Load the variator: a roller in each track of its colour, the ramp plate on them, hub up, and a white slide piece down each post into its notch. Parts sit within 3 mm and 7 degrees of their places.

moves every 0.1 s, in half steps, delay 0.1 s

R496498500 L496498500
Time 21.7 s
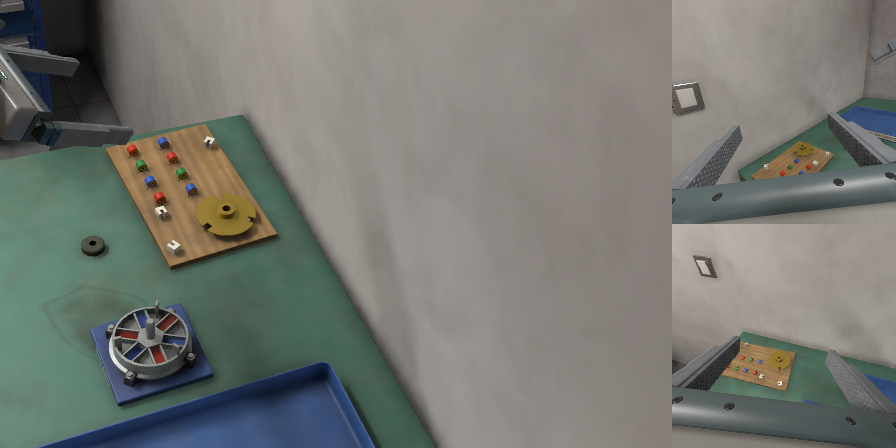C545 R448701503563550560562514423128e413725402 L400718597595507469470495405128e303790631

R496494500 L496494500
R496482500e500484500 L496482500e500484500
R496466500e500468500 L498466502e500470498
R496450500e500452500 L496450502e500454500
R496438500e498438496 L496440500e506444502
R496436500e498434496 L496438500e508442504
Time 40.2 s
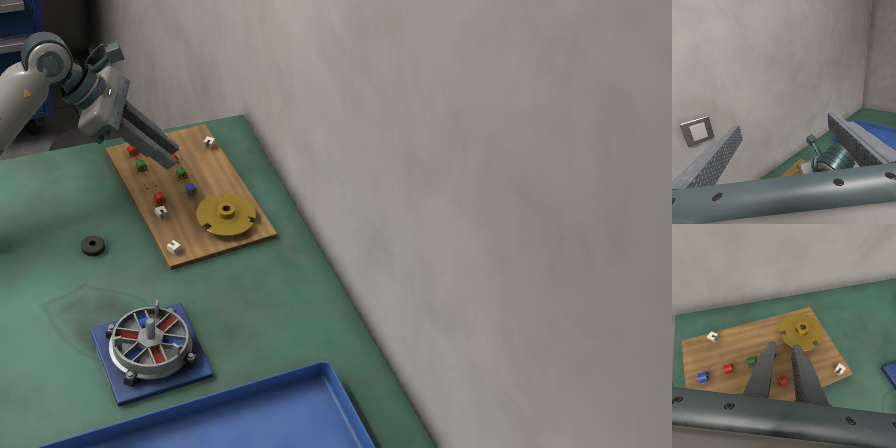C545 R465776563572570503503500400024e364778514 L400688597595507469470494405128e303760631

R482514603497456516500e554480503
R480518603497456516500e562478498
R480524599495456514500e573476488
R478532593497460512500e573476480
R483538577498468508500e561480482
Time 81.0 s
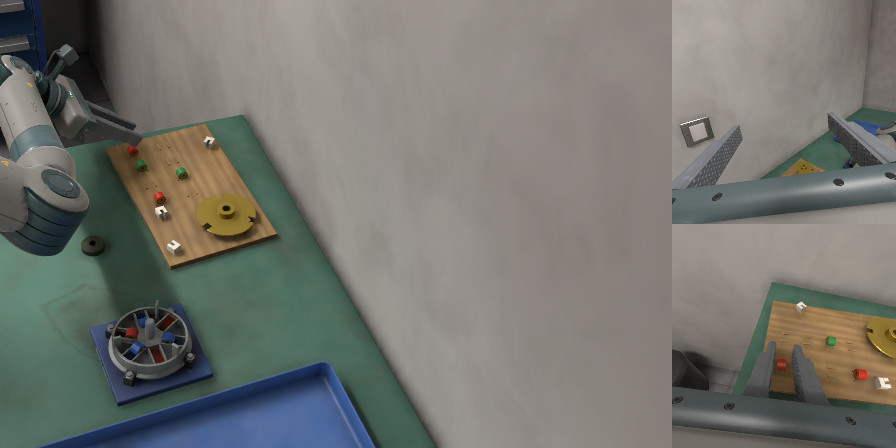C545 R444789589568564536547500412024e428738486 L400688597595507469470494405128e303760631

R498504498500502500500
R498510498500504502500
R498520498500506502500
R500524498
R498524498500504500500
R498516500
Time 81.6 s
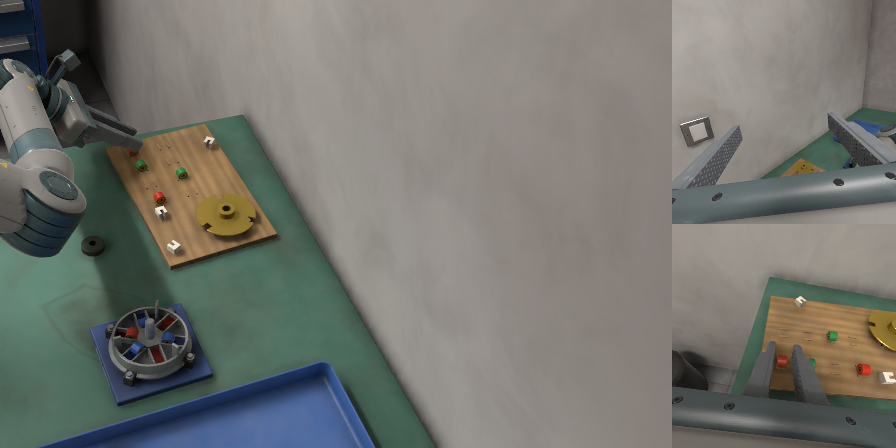C545 R444793589568565534545500411024e427739487 L400688597595507469470494405128e303760631

R498508500
hold
hold
hold
R498498500500500500485
hold
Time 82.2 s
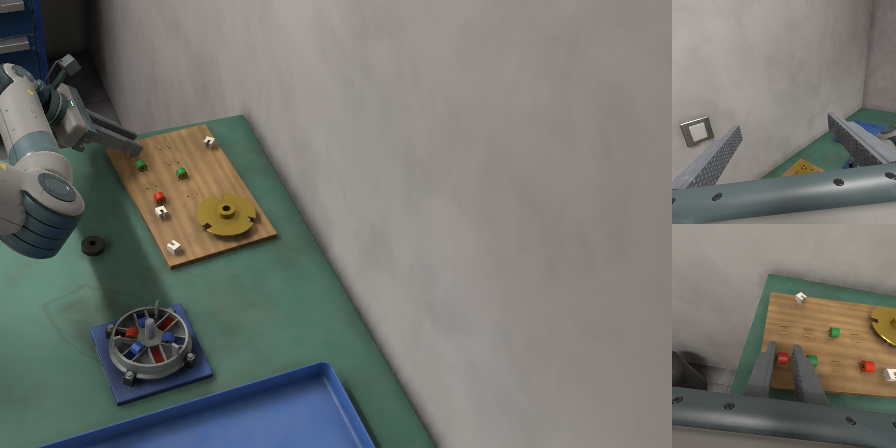C545 R444795589569564534544500410024e426741487 L400688597595507469470494405128e303760631

hold
hold
R498498500502500500495
R498498500502500500504
hold
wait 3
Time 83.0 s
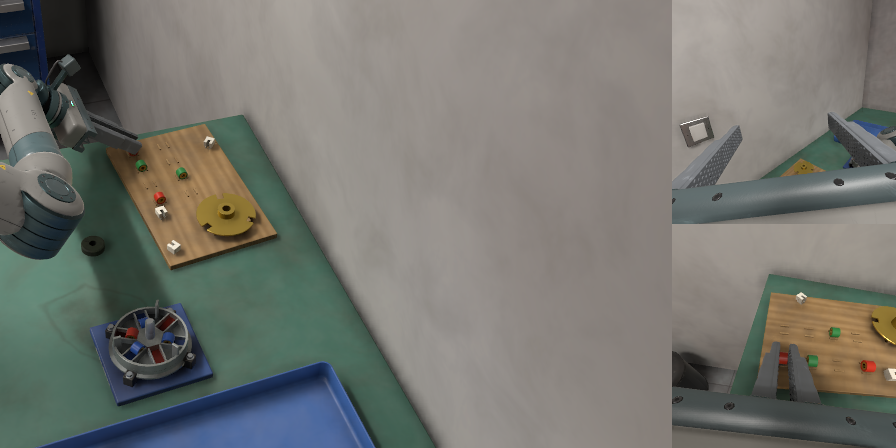C545 R444795589569564534544501410013e426741487 L400688597595507469470494405128e303760631

R498486498
R498472496
R502448492500502500500
R507432480500506500500
R517424453500516500500
R526428425502528500500
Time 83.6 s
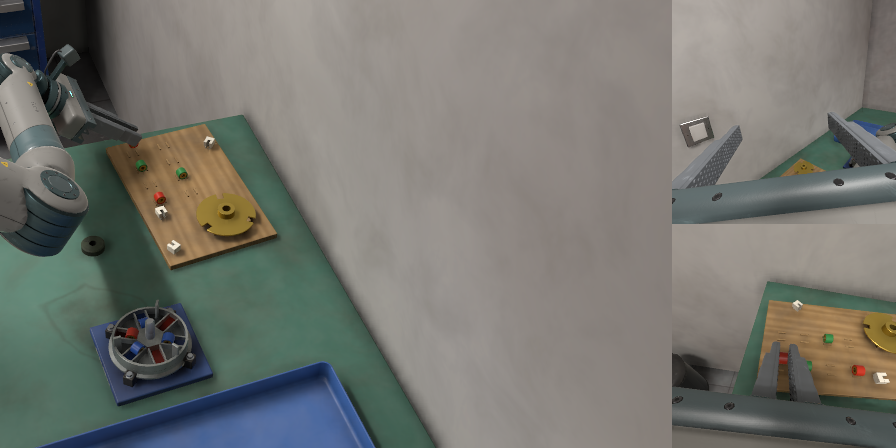C545 R445788588569564534543501410013e428738486 L400688597595507469470494405128e303760631

R536440402504538502500e516476465
R539454388504544502500
R541466382504546502500
R539474380504548500500
R537480378502548500500
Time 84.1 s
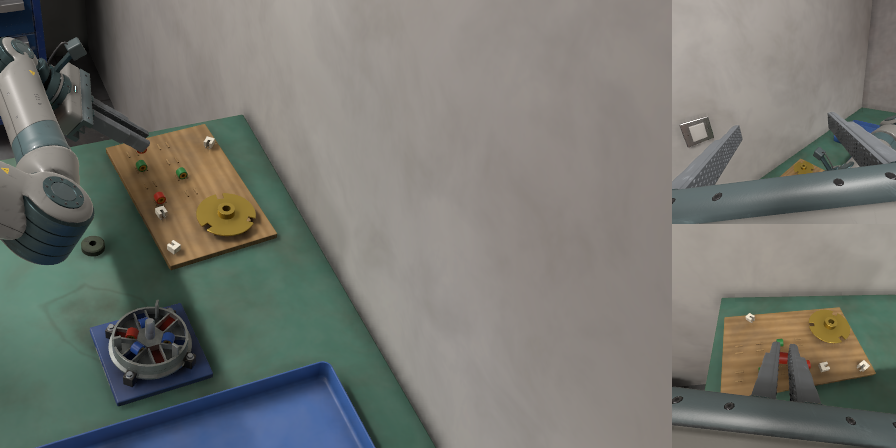C545 R452776568574565516518504402013e431733477 L400688597595507469470494405128e303760631

R535482378504546500500
R533486376504546500500
R532488374504546500500e501486442
R528488373504548500500e519450447
R525488375504548500500e531418450
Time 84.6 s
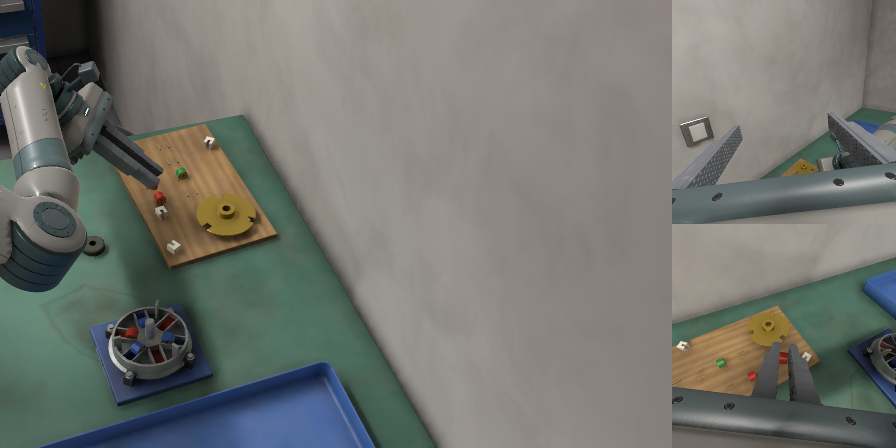C545 R461773541575566492483507402013e431732464 L400688597595507469470495405128e303760631

R523490377506546504500e525418443
R519492379509544511500e508442430
R513494383513542515500e495460420
R511494386515542517500
R511496390517540515500
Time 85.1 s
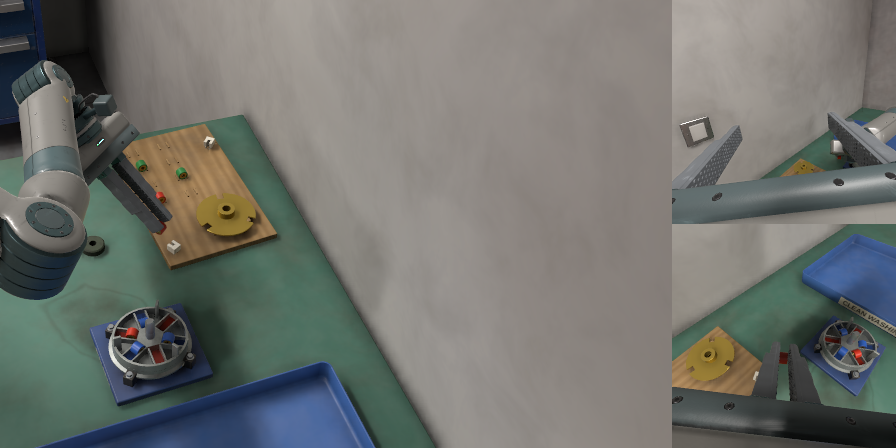C545 R466771514565570471450511414013e435718449 L400688597595507469470494405128e303760631

R508500392517540515500
R506502394519538513500
R504504394521538513500
R504510394521540511500
R502518396519540509500
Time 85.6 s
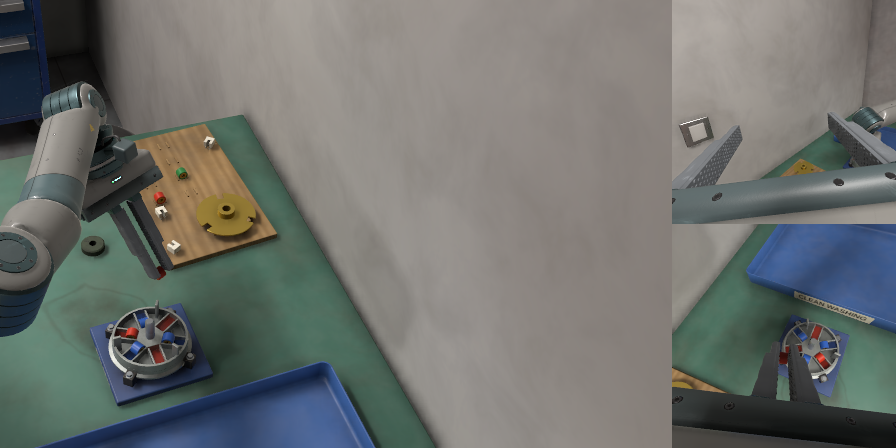C545 R469772490547581465426515435013e429709429 L400688597595507469470495405128e303760631

R502532404516534505500
R501546416512526503500
R499554442508516502500
R498554470
R497542490
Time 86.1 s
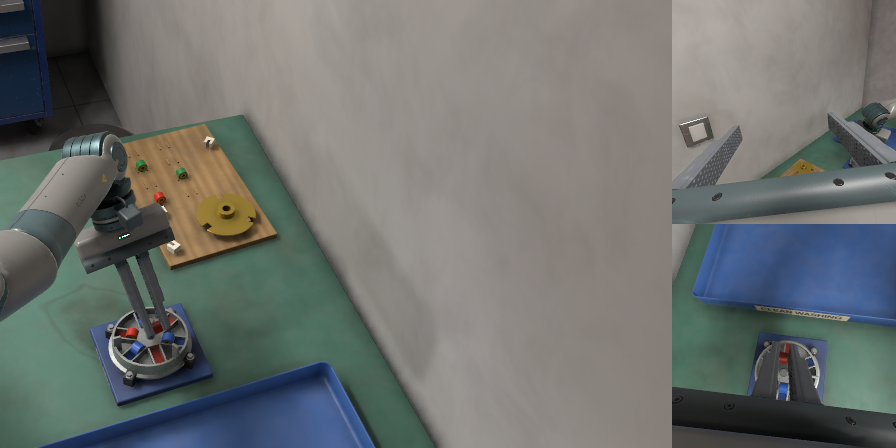C545 R470780469534587465412517457013e422702414 L400688597595507469470495405128e303760631

R498528498
hold
hold
R496498500
hold
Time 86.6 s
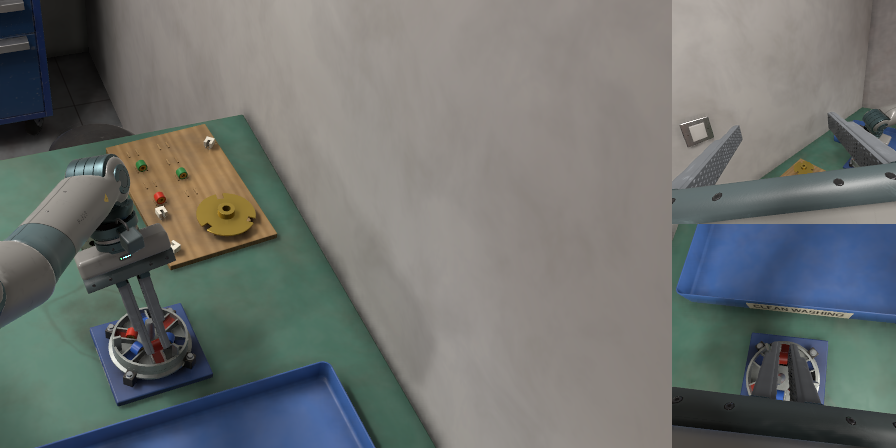C545 R470786468533588466411517457013e421704413 L400688597595507469470494405128e303760631

hold
R498500502
R498504504
R498506502
R496506500
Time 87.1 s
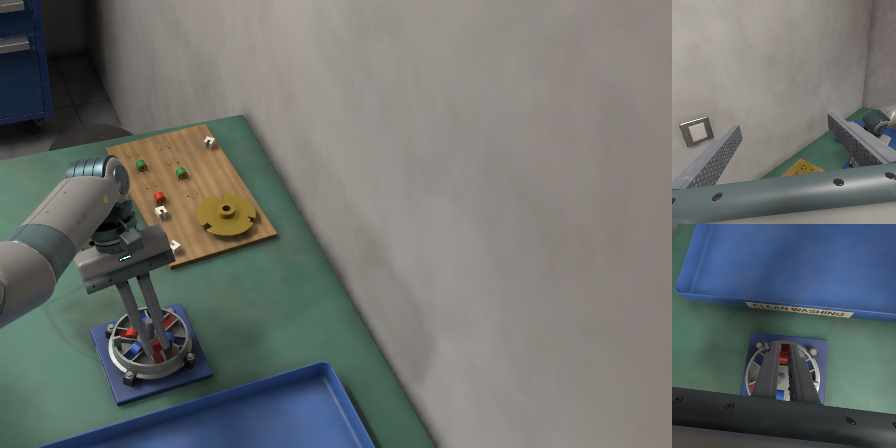C545 R470787468533588466411517457013e421704414 L400688597595507469470495405128e303760631

R494504498
R492502498
R494502500
R496504500498502504500
R498506500495502510500
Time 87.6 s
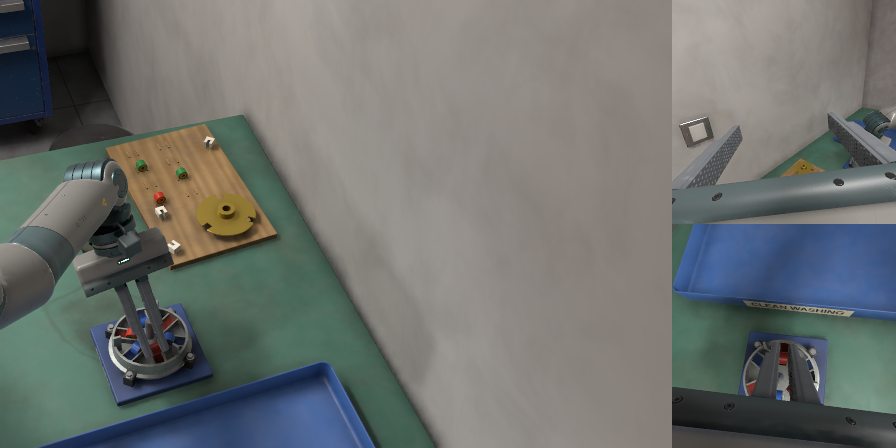C545 R469788468534588466411517457013e421705414 L400688597595507469470495405128e303760631

R498506500493500516500
R500506502491500517500
R500506502491500515500
R498502502493500510500
hold
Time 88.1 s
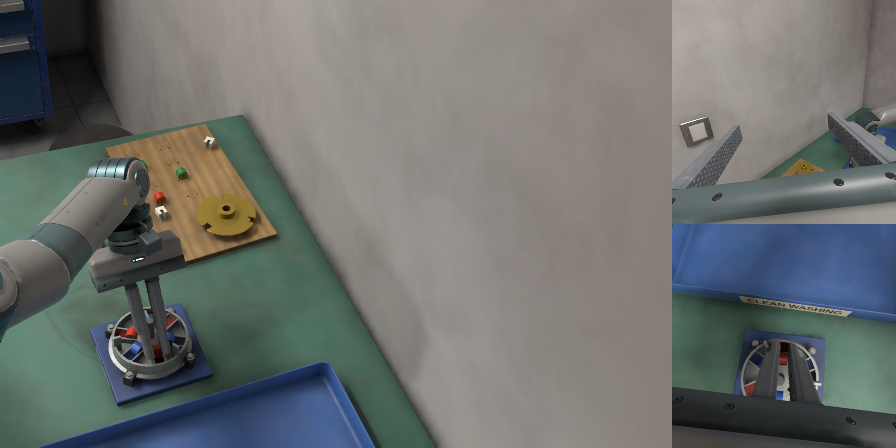C545 R470790468523589460410505458013e424707418 L400688597595507469470495405128e303760631

hold
hold
R498500500500500500510
R498500500500500500503
R498492500
R500480500
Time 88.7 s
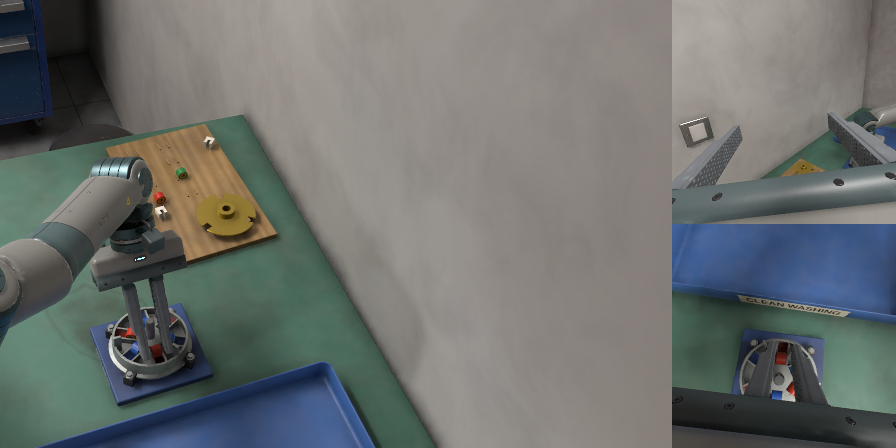C545 R469790468522589460410503457023e424708419 L400688597595507469470495405128e303760631

R500458502500498500500
R500434506
R497426520498492498500
R500432536494482496500
R501448554488472493508
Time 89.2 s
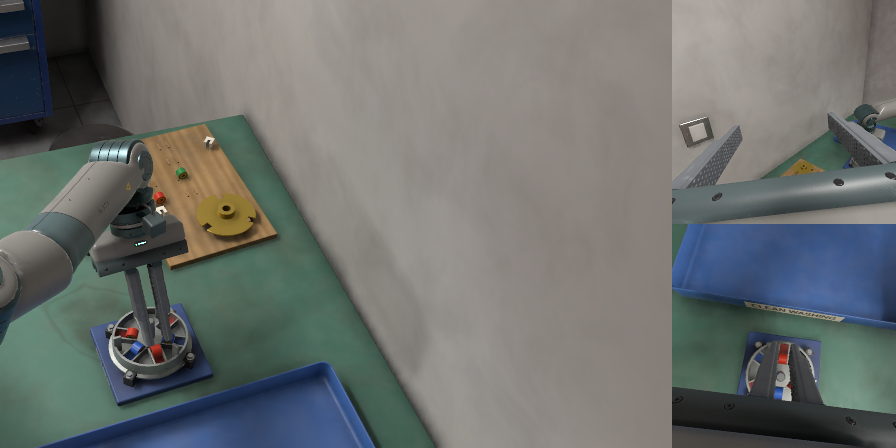C545 R470780470524588460411504455016e425705419 L400688597595507469470495405128e303760631

R504464568485466491500
R501476576481462489500
R501482580481462487500e528528568
R499488580481460485500e526524566
R499490580483460483500e522524563
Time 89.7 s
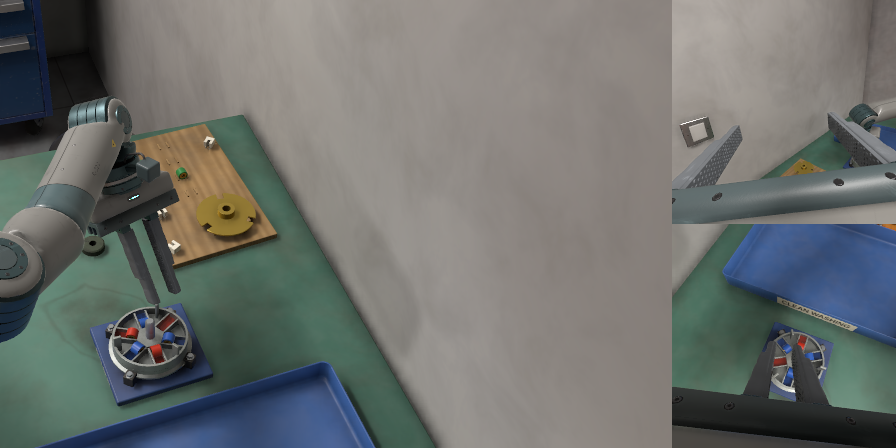C545 R471774484539582458425503434024e429709429 L400688597595507469470494405128e303760631

R497496580483460481500
R497498580485460481500
R495500582487460481500
R493500586491458483500
R491504590493456488500
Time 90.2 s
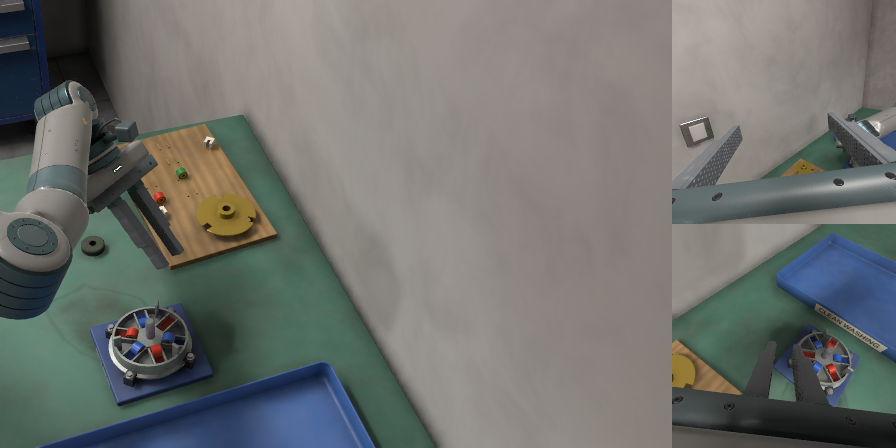C545 R471773502562570464448502414024e433715441 L400688597595507469470495405128e303760631

R491504592496454494500
R489506591498452498500
R487506591500452498500
R485508591500454498500
R483508591500454500500
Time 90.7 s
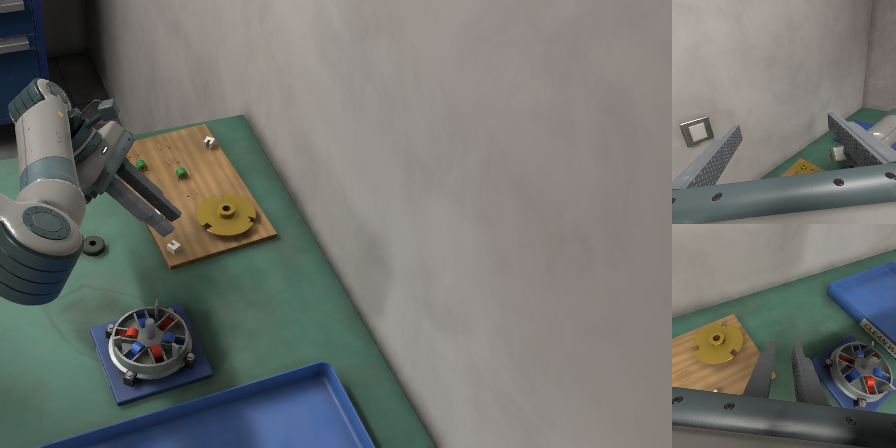C545 R469775522574565486481501402024e435717449 L400688597595507469470495405128e303760631

R480510593500452500500
R479512591500452500500
R477516589500452498500
R475518587500452498500
R475522585500454498500
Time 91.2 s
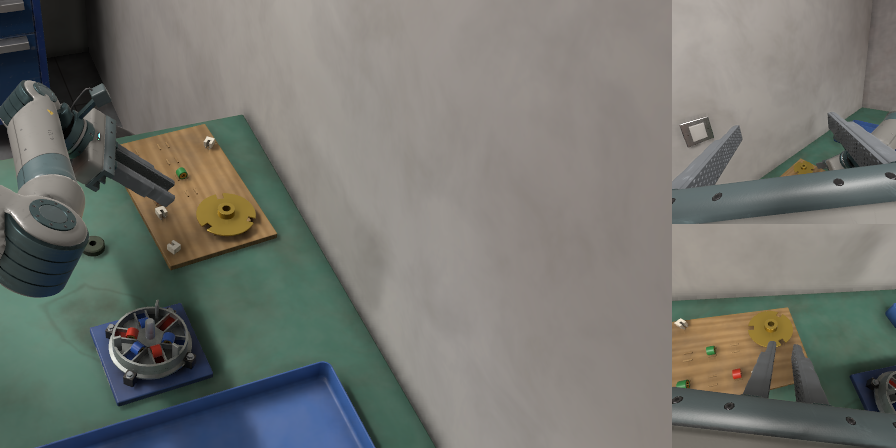C545 R465778542575565513517500401024e435718452 L400688597595507469470495405128e303760631

R475530577500458500500
R480536565500466500500
R483544549500474500500e499510518
R488540531500484500500
R493530516
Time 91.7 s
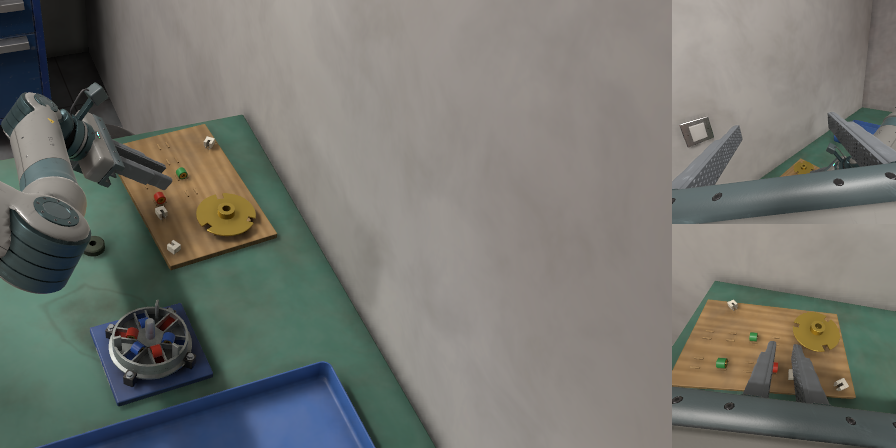C545 R461785558569565534544500410024e435720455 L400688597595507469470495405128e303760631

R496518506
hold
hold
hold
R498504498
R498512498
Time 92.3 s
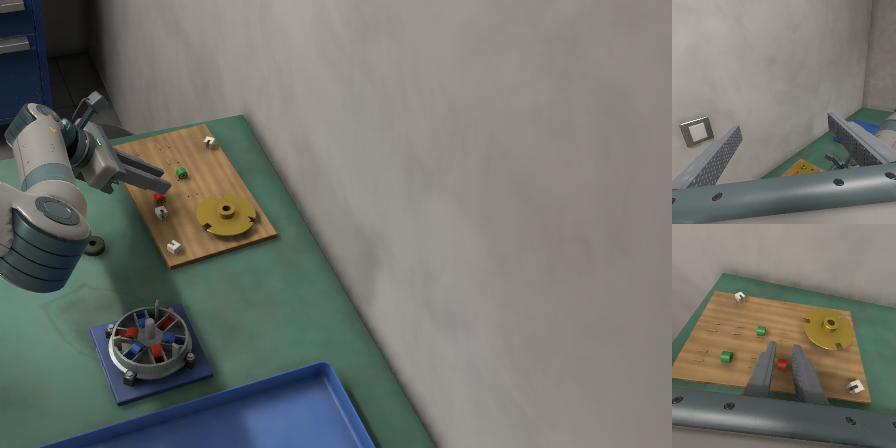C545 R460790560567565536547500412024e435722457 L400688597595507469470495405128e303760631

R496522498
R496524500
R496520500
R498514500
hold
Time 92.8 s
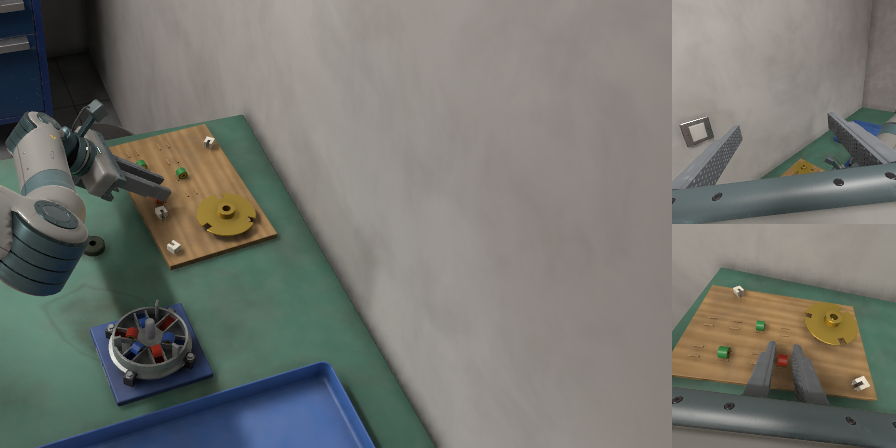C545 R460794560567565536547500412024e434724457 L400688597595507469470494405128e303760631

R498502500
hold
R498498500500500500485
hold
hold
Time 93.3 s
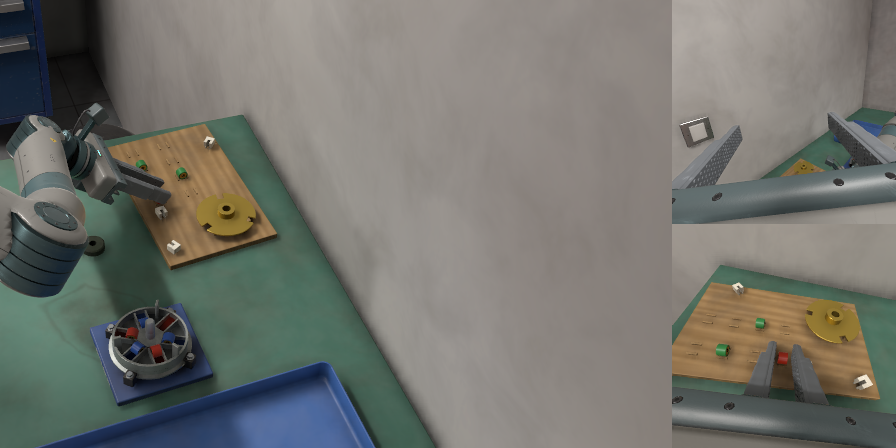C545 R460795560567565536547500412013e434725457 L400688597595507469470495405128e303760631

hold
R498496500500500500495
R498496500500500500504
hold
R496498500
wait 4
R498484500
R498470498
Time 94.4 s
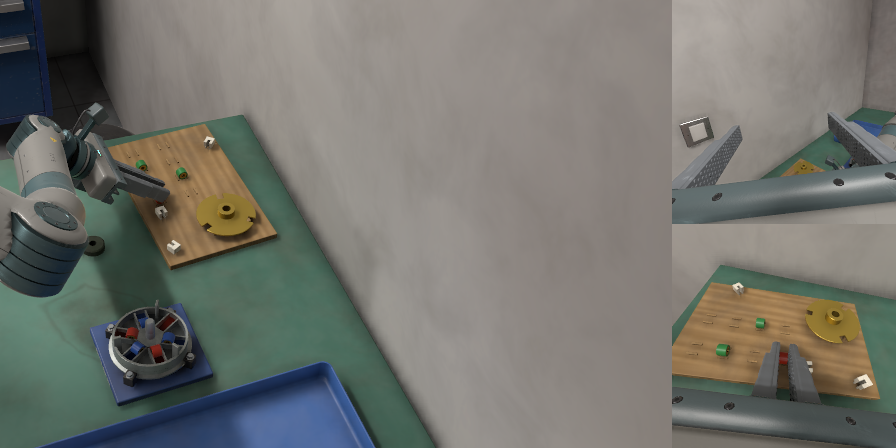C545 R460795560567565536547500412013e434724457 L400688597595507469470495405128e303760631

R500444494500496500500
R503426482502492500500
R510416459504480500500
R518420433506470498500
R521436413510460497500
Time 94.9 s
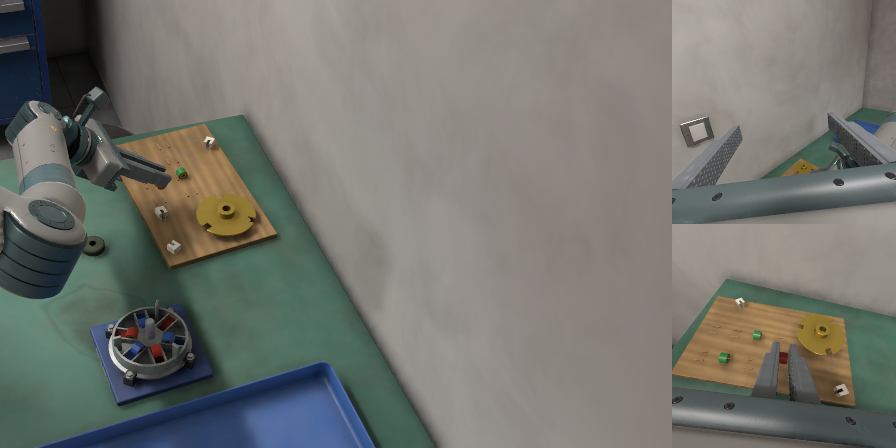C545 R462782555564565541554501416013e435717450 L400688597595507469470494405128e303760631

R522452405512456495500
R520464401514454495500
R520474399514454495500
R518480397514454495500
R514482395514454497500
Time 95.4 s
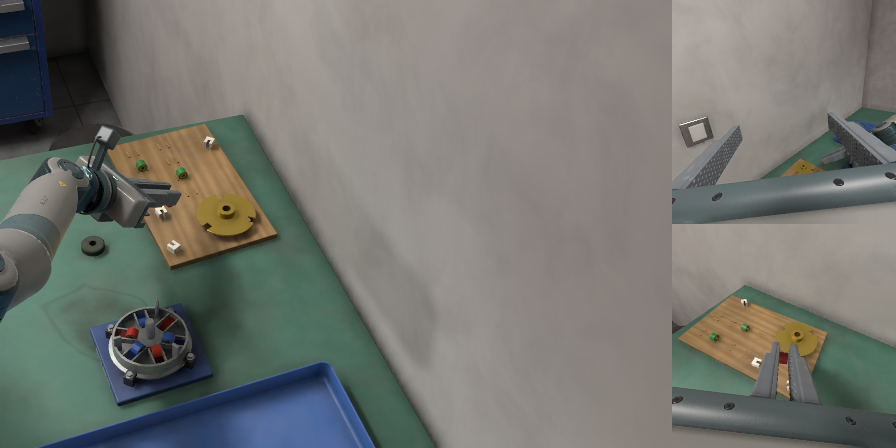C545 R467773534549557566578505438013e425699416 L400688597595507469470495405128e303760631

R511484390512454501500
R507484386510458503500
R505488388502466506500
R500494394493474510500
R497502414483486515500
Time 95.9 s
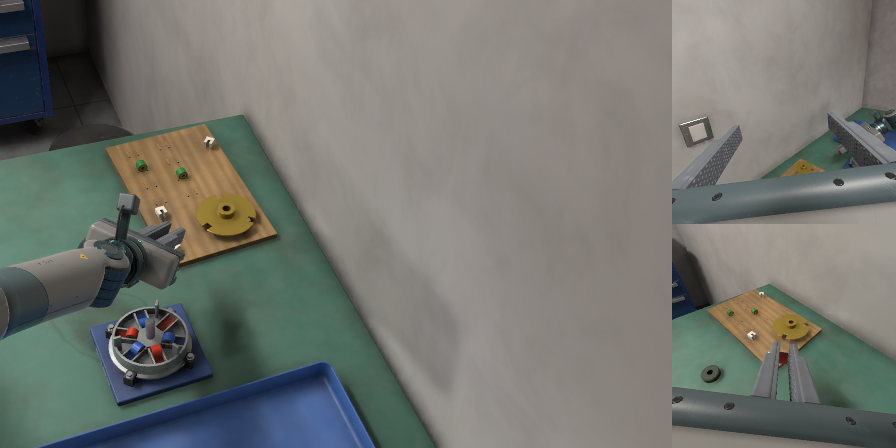C545 R471770510525552581593510465013e412687399 L400688597595507469470495405128e303760631

R496506434477498515500
R499506450473508514500
R501508454469514516500
R501510456467516518500
R503516454465518520500
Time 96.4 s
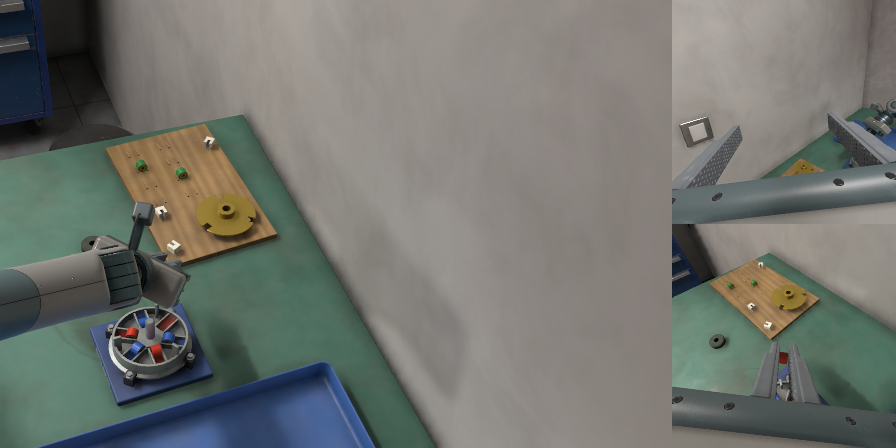C545 R470772496518569570591514462013e407683395 L400688597595507469470494405128e303760631

R503524452465520522500
R503532456469520522500
R502542462473518518500
R499550476481512513500
R497552488488506507500
